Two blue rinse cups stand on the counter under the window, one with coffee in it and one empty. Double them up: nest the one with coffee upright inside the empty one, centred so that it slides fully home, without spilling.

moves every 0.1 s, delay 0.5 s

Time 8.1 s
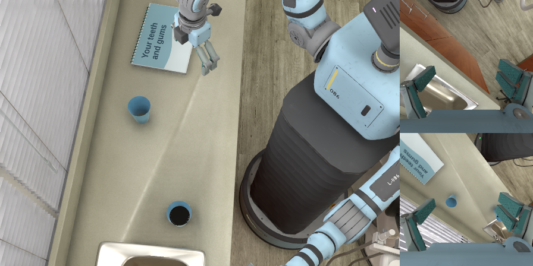C566 R497748418500600500564500423120e540680458 L545803271500600500564500423120e589762308

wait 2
R498500502499499500500
R495501506498499501500
R492502510498498501500
R489503513497497502500
R486506515496496503500
R483509517495495503500
R481512519494495504500
R478516519493494505500
R477521518493494505500
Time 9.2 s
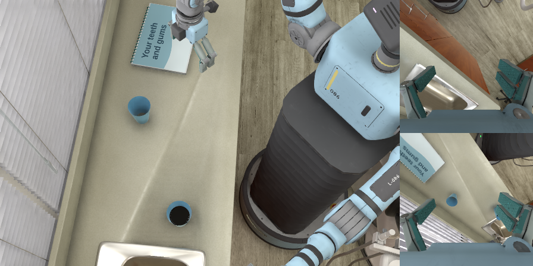C566 R494748420499600497566498425120e538683462 L545803271500600500564500423120e589762308

R475527516493494506500
R475531511494494506500
R474536505493494506500
R475541498493494507500
R476545489493494507500e484575497
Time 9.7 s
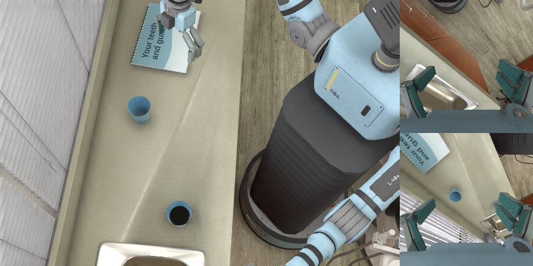C566 R484755430494598484573493432120e533698478 L544803271500600500564500423120e589762308

R478546479494494506500e485571487
R481547469494494506500e485571475
R485543458494494505500e487567464
R489541448495494505500
R493536438495493505500
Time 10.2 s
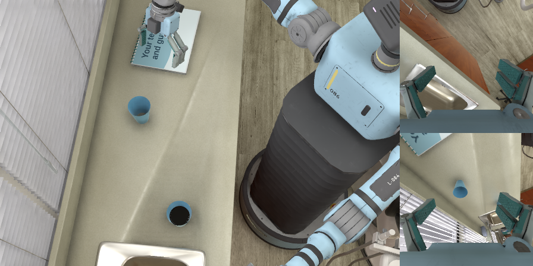C566 R472771433488594469581491442120e524731487 L544803271500600500564500423120e589762308

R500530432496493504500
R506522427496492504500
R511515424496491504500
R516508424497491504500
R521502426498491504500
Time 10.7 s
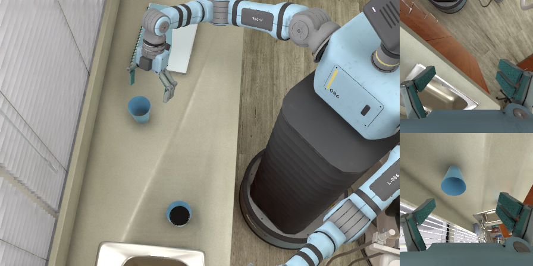C566 R463797412486588455589491455120e517767472 L544803271500600500564500423120e589762308

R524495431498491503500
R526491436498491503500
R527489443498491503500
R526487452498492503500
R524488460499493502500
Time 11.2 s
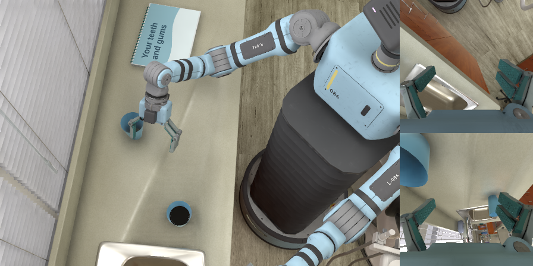C566 R467806374489585448595494470120e517786437 L544803271500600500564500423120e589762308

R520489468499495502500
R516490476499496502500
R511493485499497501500
R506496492
hold
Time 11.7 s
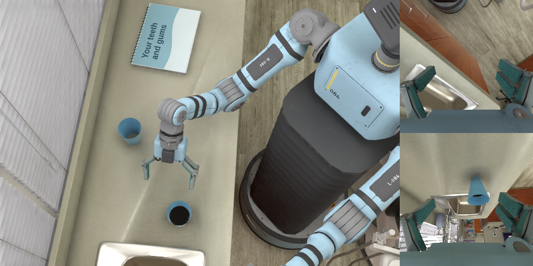C566 R481802344494583445599498485120e524787408 L544803271500600500564500423120e589762308

hold
R501505496500500500495
R501512491500500500484
R502520485
R501524483500500501486
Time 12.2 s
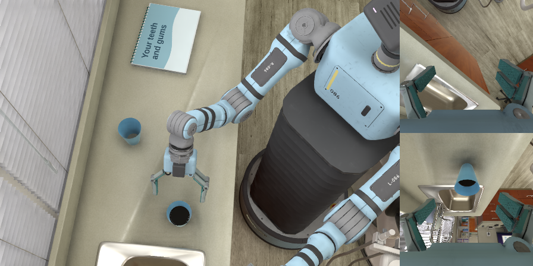C566 R487798334495583444600500491120e528784398 L544803271500600500564500423120e589762308

R501523485
R501520488500500501497
R501514492
R500509496
hold
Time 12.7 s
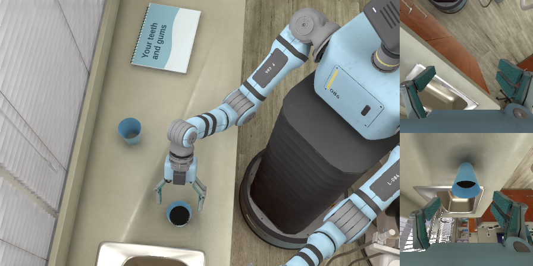C566 R487804330496583444600499491102e530785396 L544803271500600500564500423120e589762308

hold
hold
R500500500499500500475
hold
hold
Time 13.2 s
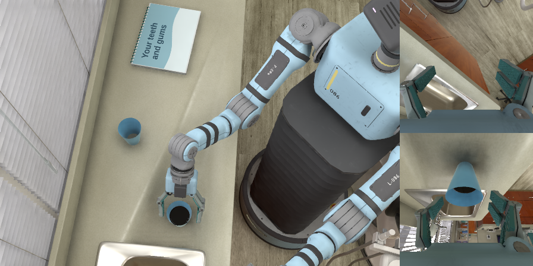C566 R488812325495583445600500492095e533785394 L544803271500600500564500423120e589762308

hold
hold
hold
R500500501500500500497
hold
hold
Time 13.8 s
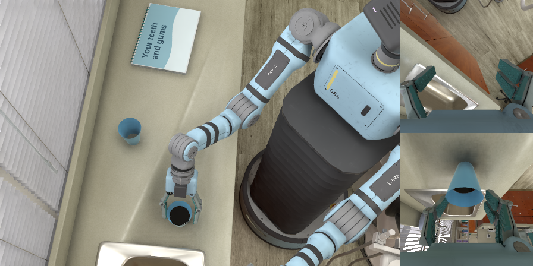C566 R487812325495583444600500491070e533786394 L544803271500600500564500423120e589762308

R500500500
hold
hold
hold
R500496500
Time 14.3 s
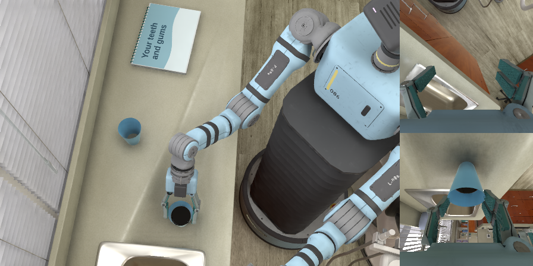C566 R487812325495583444600500491069e533786395 L544803271500600500564500423120e589762308

R500493500
hold
R501498500
hold
hold
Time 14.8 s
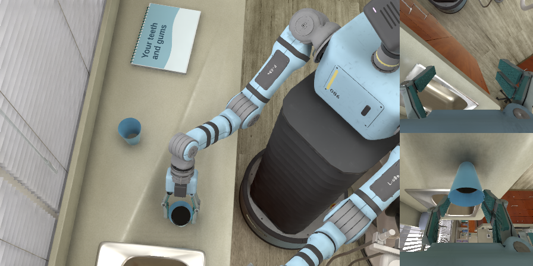C566 R487812325495583444600501491068e533786395 L544803271500600500564500423120e589762308

R500501500
R500504500
hold
R500501501500500500519
hold
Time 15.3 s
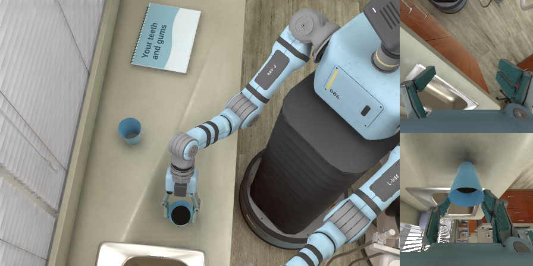C566 R488811325495583444600500491068e533785394 L544803271500600500564500423120e589762308

hold
hold
hold
hold
hold
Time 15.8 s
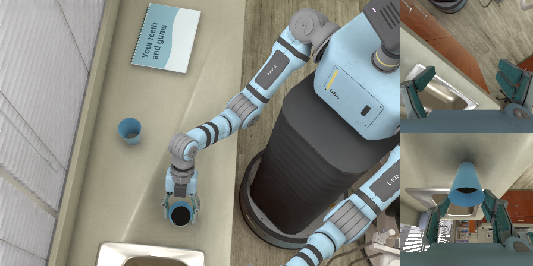C566 R487812325495583444600500491068e533786394 L544803271500600500564500423120e589762308

hold
hold
R501502501
R501503502
hold
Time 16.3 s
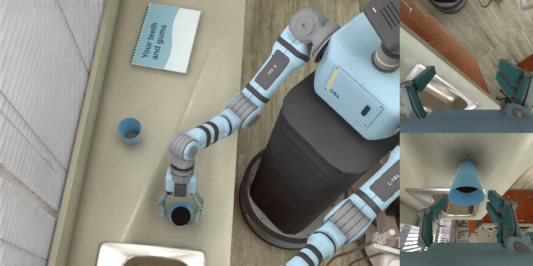C566 R487812325495583444600500491087e533786394 L544803271500600500564500423120e589762308

hold
R500500500
hold
R500500500500500500493
R500500501501500499500
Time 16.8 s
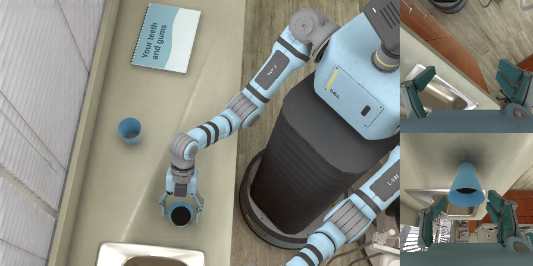C566 R488812325495583444600500491087e533786395 L544803271500600500564500423120e589762308

R500501501501501499483
hold
hold
R500500500500500500497
hold
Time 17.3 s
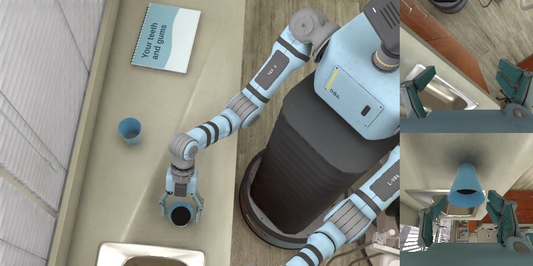C566 R488813325495583444600500491086e533786395 L544803271500600500564500423120e589762308

hold
hold
hold
hold
hold
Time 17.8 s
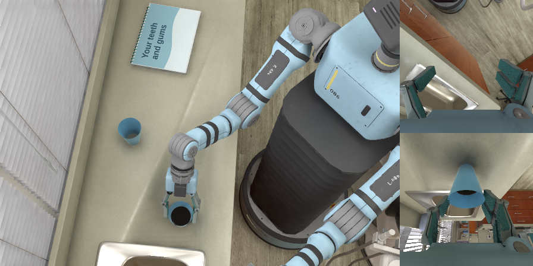C566 R488813326495583445600500491069e533786395 L544803271500600500564500423120e589762308

hold
R500496500
R500493500
R500494500
hold
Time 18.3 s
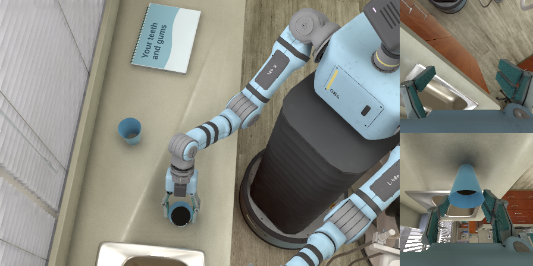C566 R488813326495583445600500491068e533786395 L544803271500600500564500423120e589762308

hold
hold
R499493501
R498487504
R495480510500501500500
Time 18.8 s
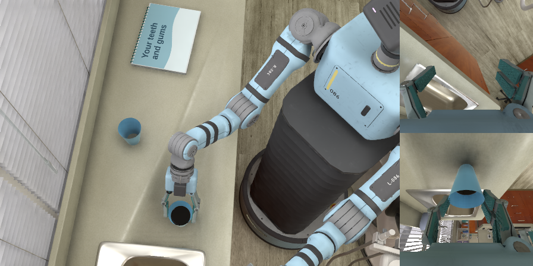C566 R487811326495583445600500490068e532785394 L544803271500600500564500423120e589762308

R490474517500502500500
R484472527500502500500
R479474535500503500500
R476476539500503500500
R475479541500503500500
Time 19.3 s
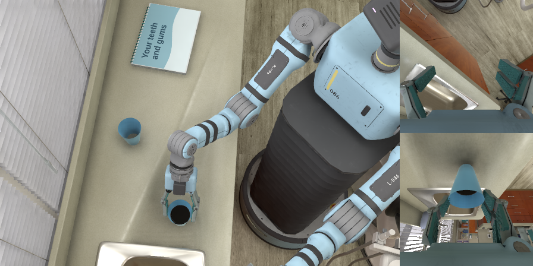C566 R487809326495583445600499491068e532785394 L544803271500600500564500423120e589762308

R474482543500503500500
R474485543500503500500
R474487544500503500500
R474489543500503500500
R473490545501503500500
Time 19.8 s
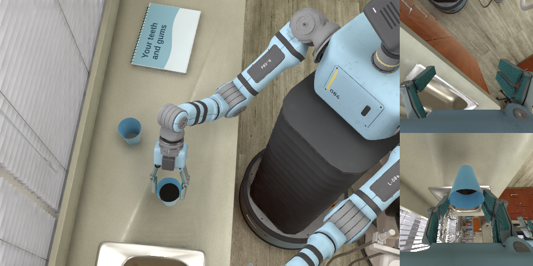C566 R478795341492583445599500486068e522781403 L544803271500600500564500423120e589762308

R474493544501503501500
R475495543500503501500
R476496540500503501500
R479496536500503501500
R483498529501503500500
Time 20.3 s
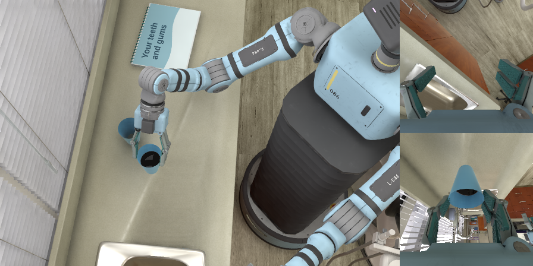C566 R464788363489583445598500481068e512776420 L544803271500600500564500423120e589762308

R488499520
R493499512
R497499505
hold
R501500500500501501500
